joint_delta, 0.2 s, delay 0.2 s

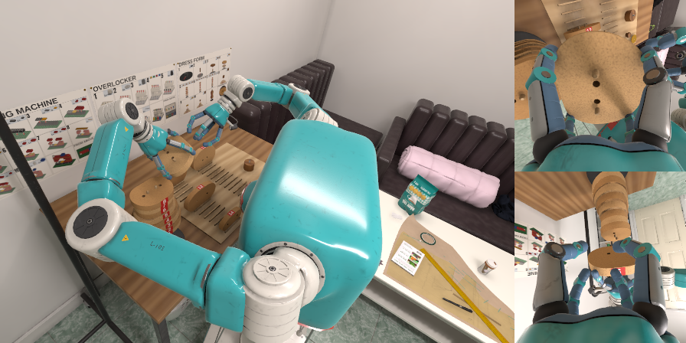R joints 30 75 -16 135 89 -58 -34, 395 -212 391, 42 63 -65, -22 77 60, 51, tips 0 -32 123, 32 0 123, 0 32 123, -32 0 123. L joints 83 15 -52 70 -77 84 -8, 428 -104 381, -29 -51 -81, 29 -85 43, 126, tips 0 71 123, 72 0 122, 0 -71 123, -68 0 124. Torso joints 528. Base. Camera 58 477 917, 13 -75 -65, -95 -28 13

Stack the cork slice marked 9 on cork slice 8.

R482524458473445456619501t500500500i500500501m500500500r499500500 L531490485456499565343487t500455502i432500495m500565495r567500492 B500500500
